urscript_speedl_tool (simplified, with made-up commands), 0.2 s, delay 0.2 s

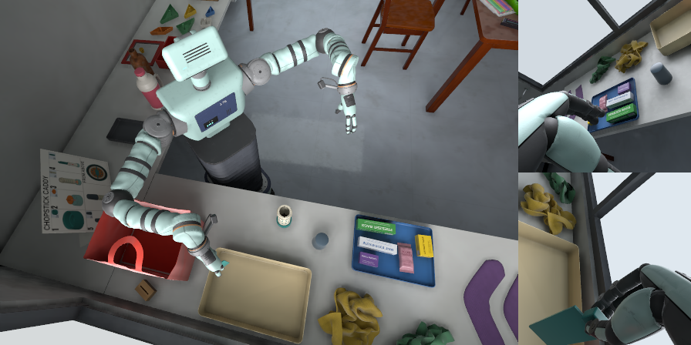R -200 849 65, -9 99 -6, 57 0 -82, 7, tips 13 28 104, 18 48 105, 3 48 105. L 257 790 563, 1 100 0, -33 0 94, 81, tips 13 10 103, 18 -89 104, 3 -90 105. Base. Camera 1183, -7 91 42, 100 7 0

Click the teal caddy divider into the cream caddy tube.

right: speedl(in_tool([0.231, 0.041, -0.038, -0.07, 0.00, -0.69]), a=5)
right: rq_move(255)
right: set_thumb([0.000, 0.000, 0.000])
right: set_index([0.000, 0.000, 0.000])
right: set_middle([0.000, 0.000, 0.000])
left: speedl(in_tool([-0.002, 0.001, 0.000, 0.00, 0.00, 0.00]), a=5)
left: rq_move(0)
left: set_thumb([0.000, 0.000, 0.000])
left: set_index([0.000, 0.000, 0.000])
left: set_middle([0.000, 0.000, 0.000])
set_base([0.000, 0.000, 0.00])
